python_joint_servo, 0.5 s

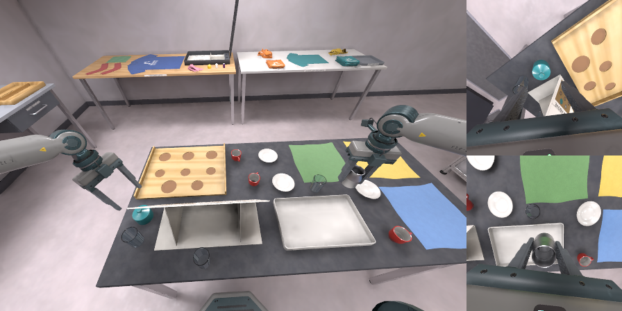R joints 92 75 -100 113 -94 82 -130, 513 -476 200, 0 0 -100, -20 -98 0, 55. L joints 90 68 -108 105 -75 69 -84, 512 368 159, -14 -29 -95, 91 -43 0, 90. Torso joints 853. Base. Camera 152 -20 730, 69 -3 -72, -5 -100 -1
right.servo_j([1.598, 1.301, -1.746, 1.969, -1.638, 1.430, -2.265])
right.gripper.move(0.055)
left.servo_j([1.571, 1.191, -1.886, 1.838, -1.314, 1.198, -1.467])
left.gripper.move(0.090)
torso.move(0.853)
base.move(0.000, 0.000, 0.000)

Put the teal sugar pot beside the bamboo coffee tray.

right.servo_j([1.601, 1.301, -1.745, 1.970, -1.637, 1.433, -2.265])
right.gripper.move(0.051)
left.servo_j([1.461, 1.181, -1.922, 1.839, -1.364, 1.041, -1.394])
torso.move(0.852)
